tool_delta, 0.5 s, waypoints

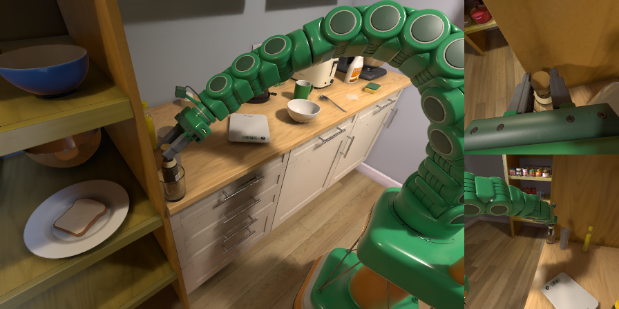R -161 387 481, -71 55 -45, -54 -1 84, 28. Camera 564, 2 64 77, 100 -3 0

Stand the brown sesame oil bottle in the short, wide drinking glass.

R493500504500500500532
